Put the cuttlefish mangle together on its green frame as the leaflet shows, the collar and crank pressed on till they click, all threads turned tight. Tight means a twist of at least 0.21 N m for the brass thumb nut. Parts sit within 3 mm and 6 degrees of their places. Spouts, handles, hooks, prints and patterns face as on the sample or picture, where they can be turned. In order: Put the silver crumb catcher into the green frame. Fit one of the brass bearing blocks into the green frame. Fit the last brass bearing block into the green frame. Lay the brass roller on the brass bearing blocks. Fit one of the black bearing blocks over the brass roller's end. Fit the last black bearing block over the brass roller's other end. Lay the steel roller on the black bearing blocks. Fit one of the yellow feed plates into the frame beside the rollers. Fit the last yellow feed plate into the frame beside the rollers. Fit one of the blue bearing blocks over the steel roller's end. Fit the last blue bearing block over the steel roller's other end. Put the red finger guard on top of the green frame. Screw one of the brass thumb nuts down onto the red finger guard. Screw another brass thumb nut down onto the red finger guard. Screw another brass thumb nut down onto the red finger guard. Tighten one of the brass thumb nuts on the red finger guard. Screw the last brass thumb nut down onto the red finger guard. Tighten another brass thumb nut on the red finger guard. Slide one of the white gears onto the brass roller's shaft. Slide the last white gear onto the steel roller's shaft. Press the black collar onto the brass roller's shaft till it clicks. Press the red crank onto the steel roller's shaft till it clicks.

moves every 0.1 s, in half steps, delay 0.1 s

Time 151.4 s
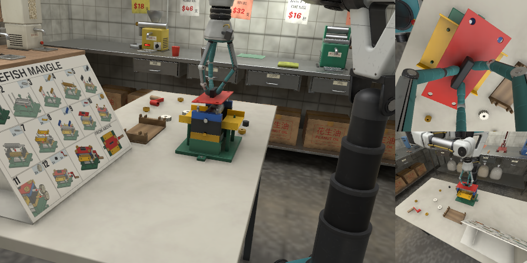C520 R513563504500600501404500527026t500491699i521513700m478513701e526477590

R504496498
hold
R507502495504500504500
R508510494509498508500
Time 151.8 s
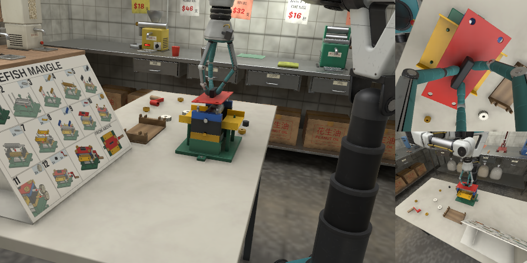C520 R513563504500600500404500527026t500491699i521513700m478513701e526477590

R510516495509498508500e491494486
R506518497
R504516498503500503500
R503518500
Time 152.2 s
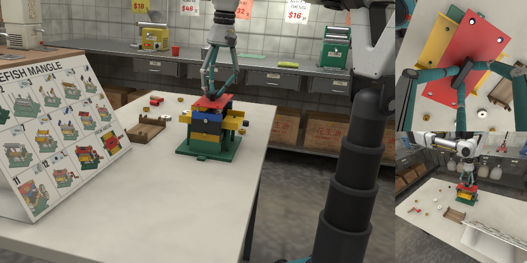C520 R514566504496600505403495526026t500491699i521513700m478513701e524476587

R504516498
R504514498
R504508498
hold
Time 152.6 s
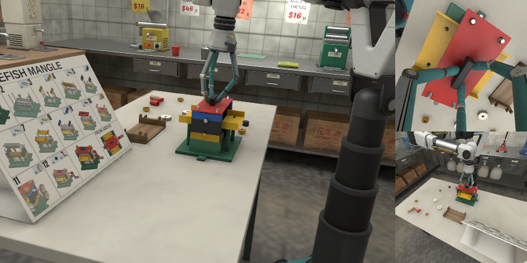C520 R514570504496600505404494526026t500491699i521513700m478513701e524478586

hold
Rt500506499i500499500m500500499
R501498499t500502500i500499500
Rt500499500i501500500m499500500
R501496499
R501490499t500498500i502500500m498500501
R503482500t500498500i503501500m497501500
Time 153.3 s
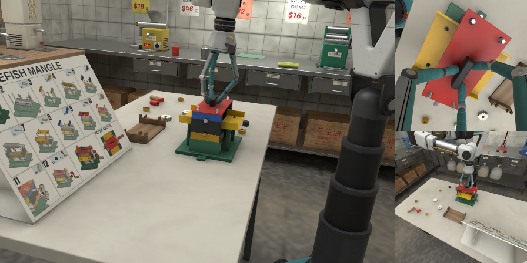C520 R514570504496600505404494526030t500489700i522514700m477514701e524478586

R504468498t500493500i506502500m495502500
R504456498t500483500i509504500m493504499
R503458497t500479500i513506500m490505499
R501468499t500483500i511506500m491505499
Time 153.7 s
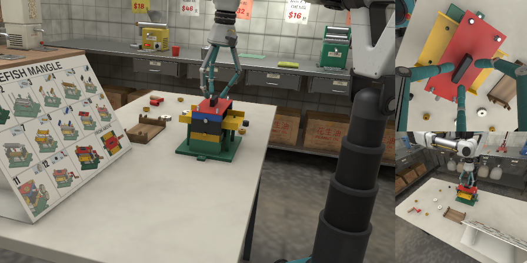C520 R514563504495600505404494526055t500471700i532519700m469518700e524475587

R501482499i506503500m496502499
Ri500500499m501499500
R504496498i497499500m503498500
Ri497498500
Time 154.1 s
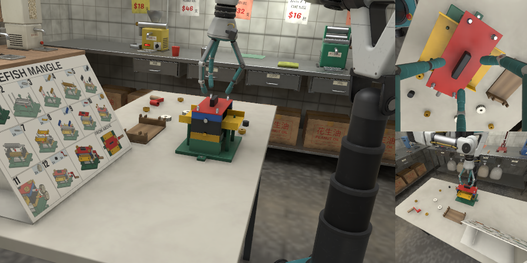C520 R514561504496600505404494526066t500463700i536521699m467519700e524475587

Ri496498501
Ri497498500
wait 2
R503498500
hold
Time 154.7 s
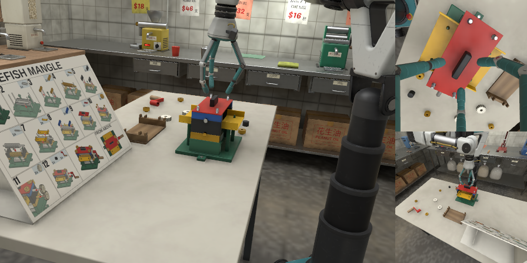C520 R514561504496600505404494526062t500463700i532519700m467519700e524475587

hold
R504490498t500506500i495497500m505497500
R507480501t500511500i490494500m510494500
R518472516500494500500t500506499i493496499m507496499
R534470537499490499500t500502500i499499500m502499500
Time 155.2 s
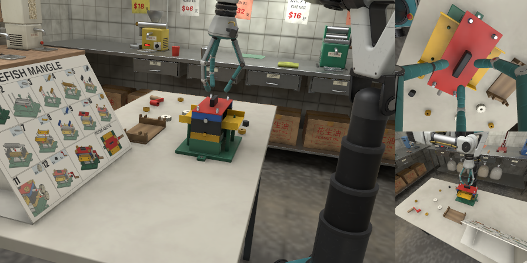C520 R515559505496600505403494525044t500472700i524514699m475514700e525474588

R555478562499482499500t500502500i498499500m502499500e553500579
R572492581497476497500t500509498i490494498m510494497e572512596
R583512593498470496500t500502500i499499500m502499500e586524607
R586532599498468496500i501501501e600536609
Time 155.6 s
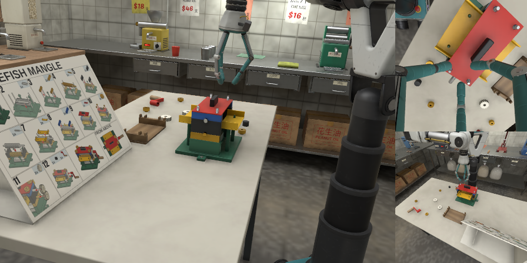C520 R526557518496600502401496511031t500477698i519511698m482511698e536475604

R578560589500466494500t500497501
R569586575500466494500
R555602556498470496500
R540608542498474496500
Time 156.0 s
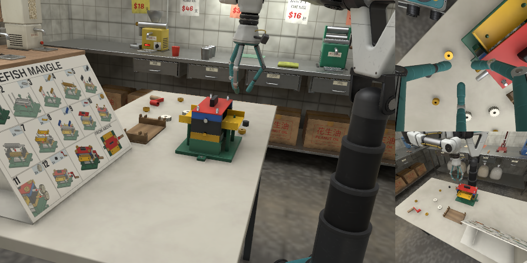C520 R538571533499600501400499491039t500474699i523513700m478513700e551483618

R528598529499480499500
R521588519499486499500
R513576509499492499500
R509568505500496500500
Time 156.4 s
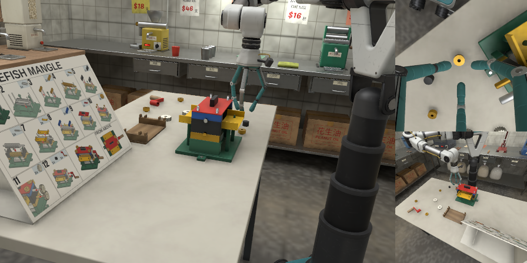C520 R542588537500600500402500481039t500474699i523513700m478513700e555488620

R506552503
R503536500500498500500
R504518498
hold
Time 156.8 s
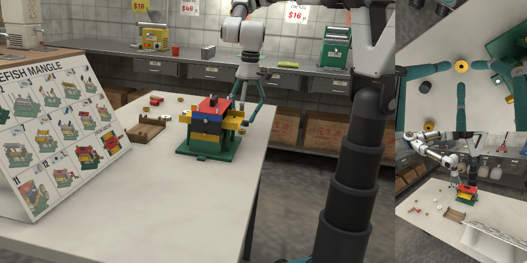C520 R543596538500600500402500479039t500474699i523513700m478513700e553490619

hold
hold
R501506499500508500500
R500516500501512501500
R500528500501516501500e493502496
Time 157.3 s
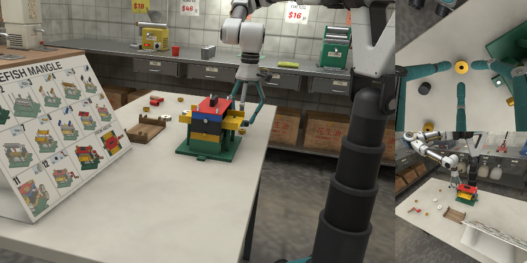C520 R543597538500600500402500482039t500474699i523513700m478513700e552490618

R501534499500512500500
R500532497500508500500
R503524497
R504514498
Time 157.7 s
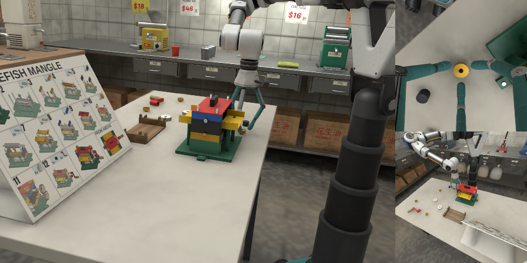C520 R542603538500600500401500489039t500474699i523513700m478513700e549491616

hold
R501500499
hold
hold
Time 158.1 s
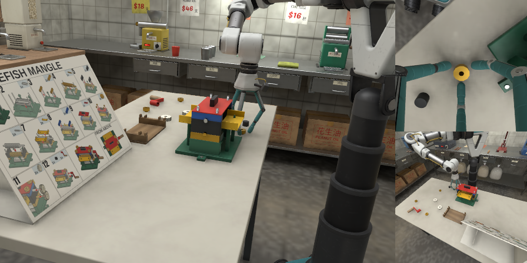C520 R542605538500600500401500489039t500474699i523513700m478513700e549491616

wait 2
R503500497t500505500i495497500m505497500
hold
Rt500505500i495497500m505497500
R503500500t500505500i495497500m505497500
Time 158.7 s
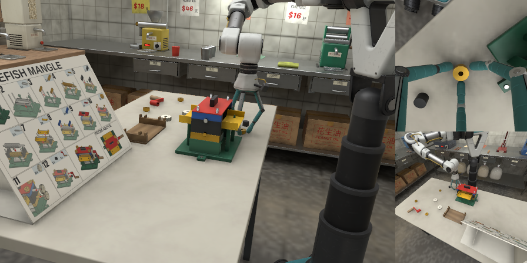C520 R542605538500600500401500489029t500479699i518511700m482510700e549491616

Rt500505500i495497500m505497500
Rt500501500i499499500m501500500
Rt500507497i490494496m510494496
R503496497t500515494i480488491m519489491
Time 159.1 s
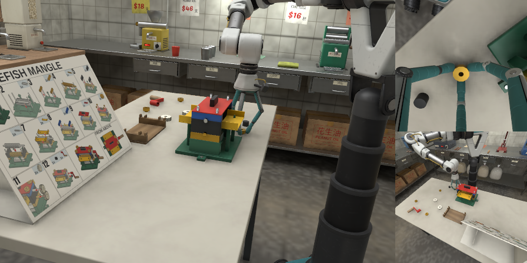C520 R542605538500600500401500489025t500481700i516509700m484509700e549491616

R503488497t500521492i473484488m526484488
R503476497i474485488
R501454499
R501430496t500519494
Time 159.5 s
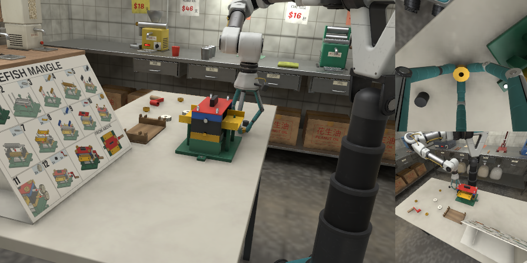C520 R542603538500600500401500489021t500483698i515509699m485509699e550491617

R495402490500494500500
R488382478500486500500
R475372463500474500500
R463372449500464500500
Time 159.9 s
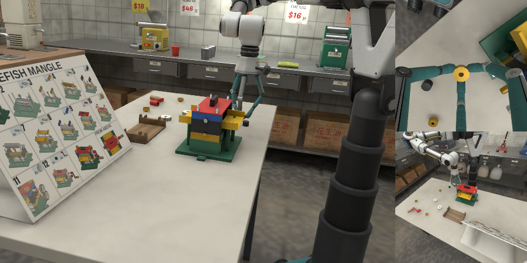C520 R540585536500600500401500484021t500483698i514509699m485508699e553486619

R449378434500456500500
R442390424501452499500e433450443
R431414409501450499500e419450425
R423440398501448501500e416454411
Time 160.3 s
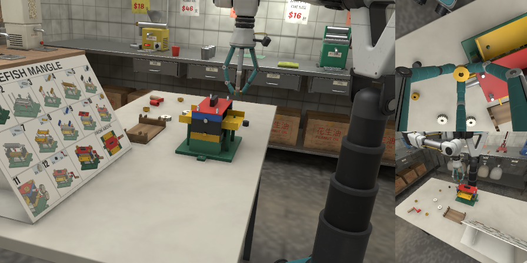C520 R531564524500600500409500458021t500483698i514509699m485508699e540478608

R415472389500450500500e417472401
R412494386499452501500e424486397
R412508389499454501500m526486489e432496396
R420514396499458501500
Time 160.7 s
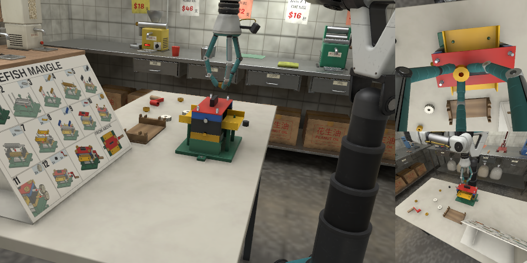C520 R515560504501600500427501432021t500483698i514509699m485508699e525474588

R431514409499464501500
R445514427499472501500
R464516453499480501500
R484518477
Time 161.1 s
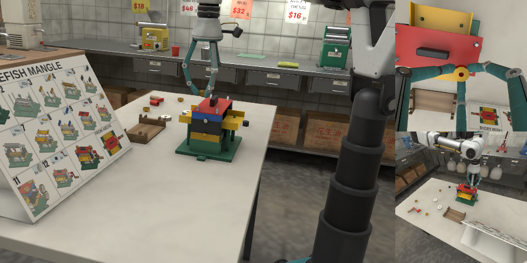C520 R503563489501600500443501418021t500483698i515509699m486509699e518476573

R497514492
hold
R501500499500500503500
hold
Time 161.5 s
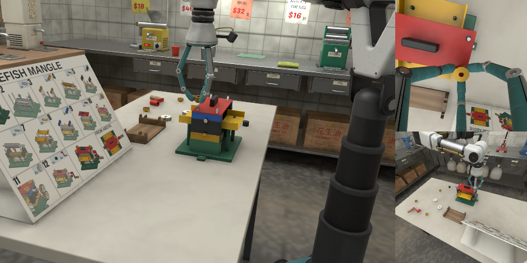C520 R501565487501600500446500416021t500483698i515509699m486509699e517477572

hold
R504502498497500500500
R504508498496502499500
R504516498497502497500
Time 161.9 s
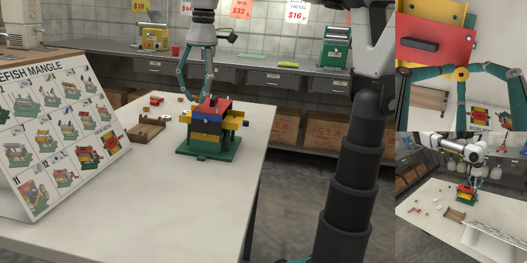C520 R501566487500600499446500416021t500483698i515509699m486509699e518477573

R504518498
R504518498
R504514498
hold
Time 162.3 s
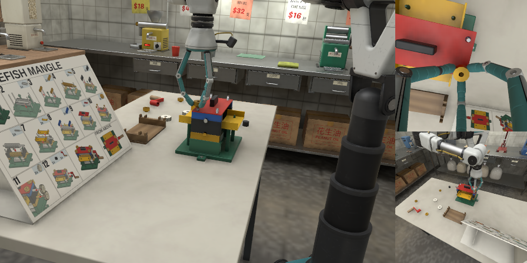C520 R502569487501600499445500416021t500483698i515509699m486509699e517479573

hold
hold
R504500498500548500500e501496501
R504500498500598500500
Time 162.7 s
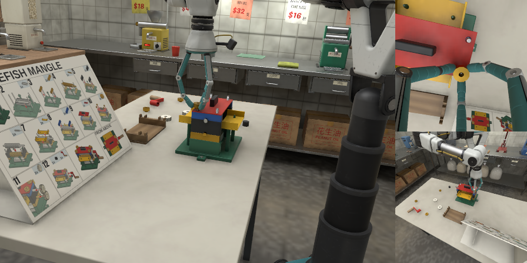C520 R502570487501600498444499417021t500483698i515509699m486509699e517479573

R504498498500632500500t500518494i474485488m525484488
R504498498500640500500
R503498497500642500500e502494504
R503498497500642500500
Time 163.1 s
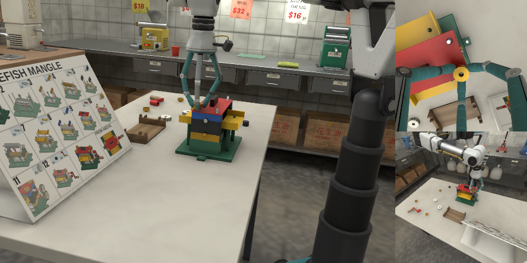C520 R502570487500600498402499481021t500483698i515509699m486509699e518478573

R503498497500642500500
R503498497500642500500
R503498497500644500500e500492497
R503498497500644500500
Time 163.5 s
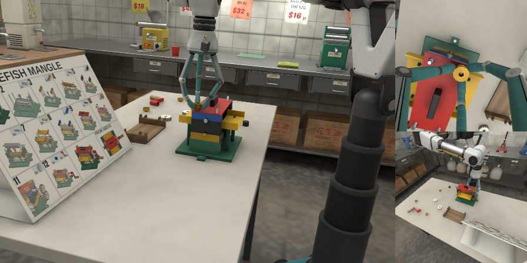C520 R502570487499600499423500563021t500483698i515508699m486509699e517477572

R503498497500644500500
R503498497500642500500
R501498499501642501500i473486488m524484489
R501498499501642501500e498496493
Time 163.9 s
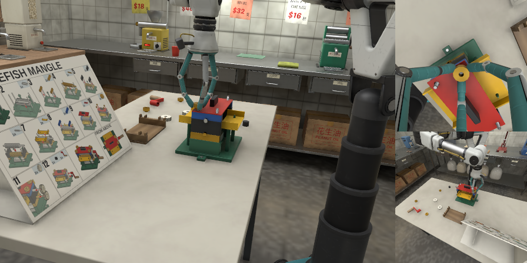C520 R502570487499600500500500600021t500483698i515508699m486509699e517477571

R501498499501642501500
R501498499500642500500
R501498499500644500500e500498500
R501498499500644500500
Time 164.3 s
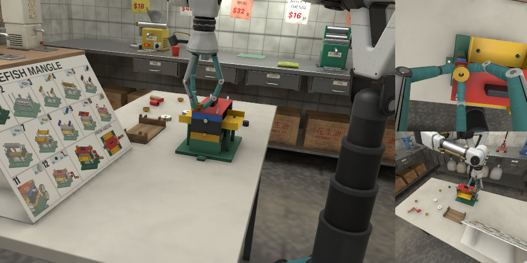C520 R502570487500600502577499564021t500483698i514509699m485509699e517476570

R501498499501642501500
R503498500501642501500e502496504
R503498500500642500500
R503498500500642500500
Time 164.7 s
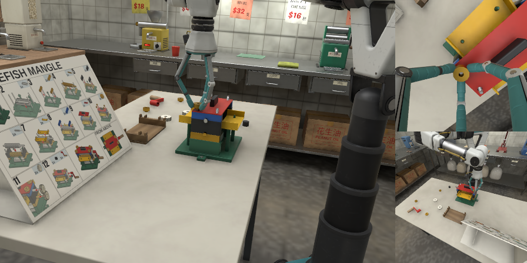C520 R501570487501600502598499481021t500483698i514509699m485509699e517475570

R503498500500642500500e503498508
R503498500500642500500
R503498500500644500500
R503498500500636500500e503496506
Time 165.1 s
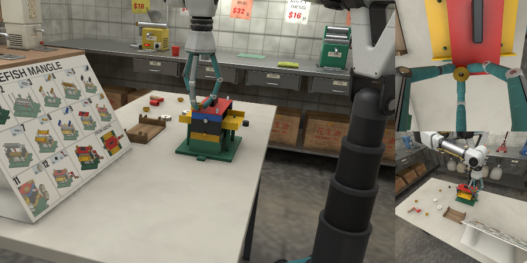C520 R501570487502600500548499412021t500483698i514509699m485508699e517474571

R503498500500594500500
R503498500500546500500
hold
hold
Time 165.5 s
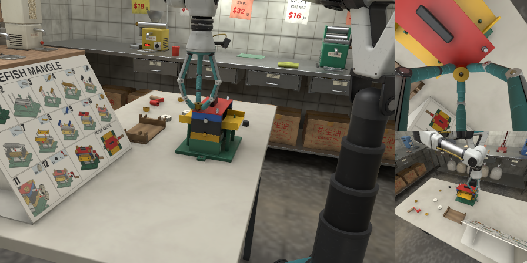C520 R501570487502600499497499400021t500483698i514509699m485509699e517473571

hold
R504498498500494500500t500513496i479488491m519488492
R504498498500486500500t500504499i493496498m507496498
R504498498501468501500t500499500i501500500m500501500
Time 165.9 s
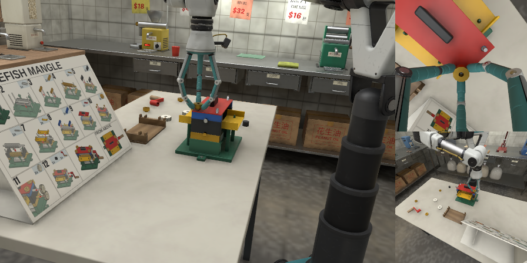C520 R502570487502600499500499400022t500483699i514509699m485509699e517474571

R503498500501446501500t500499500i501500500m499501500
R501498499501414501500t500498500i502500500
R501498499500388500500t500498500i502500500m499501500e500504503
R503496497499370501500t500498500i502500500m499502500
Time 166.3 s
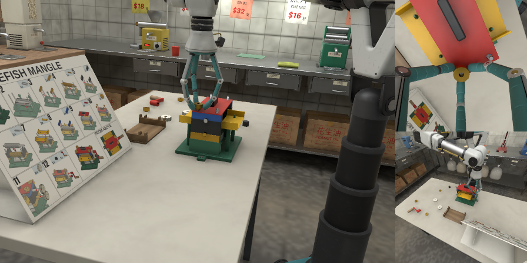C520 R501570487502600500545499411027t500480699i517511700m482510699e517474571

R504494498499364501500t500499500
R504494498500364503500i502501500m499501500
R503496500500364503500t500499501i502501500m499500500e502504507
R501496499499364501500t500498501m499500500
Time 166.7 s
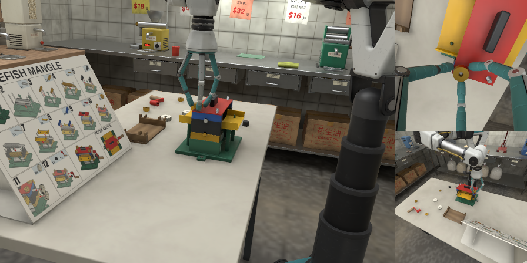C520 R502570487500600500597500474031t500479699i519511700m481511699e517475571

R503496497499364501500m499500500
R503498497500364500500e500508503
R503498497500364500500
R503498497500364500500
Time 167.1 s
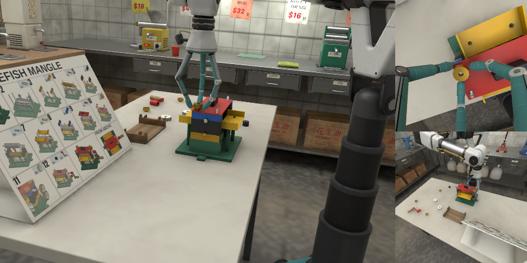C520 R501570487500600500583500555033t500477700i520512700m480511699e517476571

R504498498500364500500e502504504
R503498500500364500500
R504496498500362500500
R503496497500362500500
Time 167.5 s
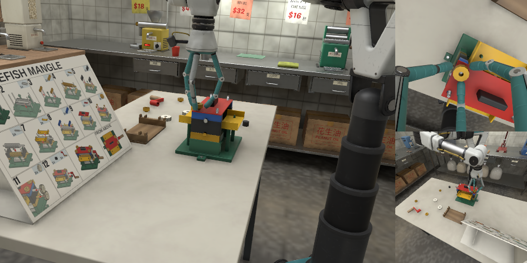C520 R501570487500600500514500599033t500477700i520512700m480511699e517477571

R504498498500364500500e502504507
R503498500500364500500
R503498500500364500500
R504498498500364500500e502506507
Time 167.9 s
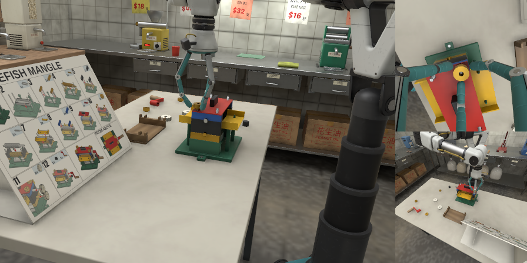C520 R502570487500600500435500576033t500477700i520512700m480511699e517478572

R503498497500364500500
R503498497500364500500
R503498500500364500500e502506504
R503498500500364500500
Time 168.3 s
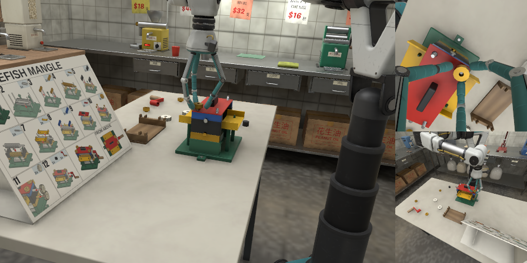C520 R502570487500600500400500502033t500477700i520512700m480511699e517478572

R503496500500370500500
R503498500500410500500
R501498499500454500500
hold
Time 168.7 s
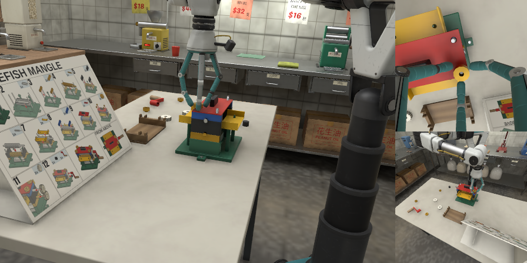C520 R502570487500600500417500445033t500477700i520512700m480511699e517479572

hold
hold
R504498498500504500500t500503500i497498500m502499500e502496504
R504498498500508500500t500505500i495497500m504498500e502496504
R504496498500512500500t500505500m504498500e502498504
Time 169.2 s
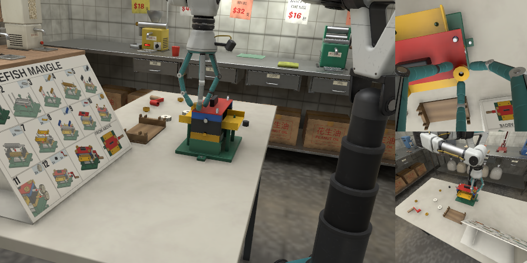C520 R502570487500600500417500445030t500479700i518511700m481511699e517479572

R503498497500516500500t500504500i496497500m504498500
R501498499500534500500t500505498i493496497m506497498
R501498499500554500500t500512496i484491494m515491494
R503498500500586500500t500519492i475487488m524485489
